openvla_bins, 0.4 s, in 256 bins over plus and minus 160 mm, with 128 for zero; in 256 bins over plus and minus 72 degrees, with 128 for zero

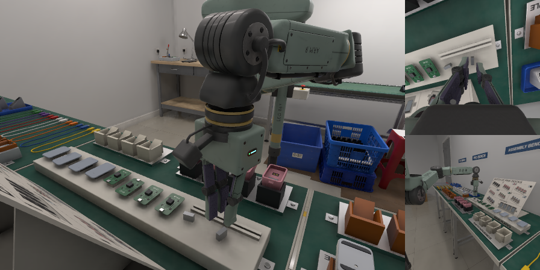R 34 119 355, -1 92 40, 66 30 -68, 16. Base. Camera 309, 1 -92 -39

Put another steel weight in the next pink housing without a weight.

127 130 128 128 128 128 35 128 128 128
